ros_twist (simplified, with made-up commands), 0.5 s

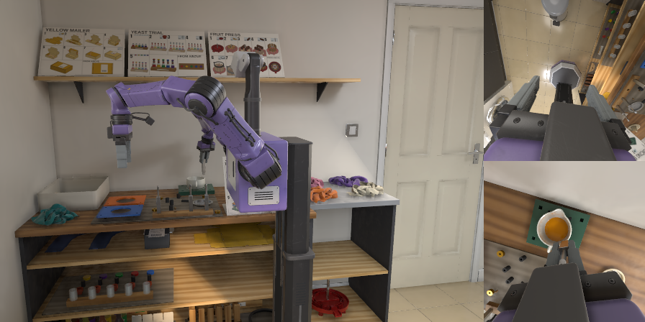R 181 -804 1043, 15 -30 -94, -89 -46 0, 18. L 499 97 1208, 0 0 -100, 0 -100 0, 94. Base. Camera 320 1323 1417, -17 -97 -17, -99 17 0

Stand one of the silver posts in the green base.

right_twist: {linear: {x: -0.049, y: -0.126, z: -0.021}, angular: {x: -0.02, y: 0.01, z: -0.70}}
right_gripper: {position: 0.000}
left_twist: {linear: {x: 0.000, y: 0.000, z: 0.000}, angular: {x: 0.00, y: 0.00, z: 0.00}}
left_gripper: {position: 0.094}
cmd_vel: {linear: {x: 0.000, y: 0.000}, angular: {z: 0.000}}
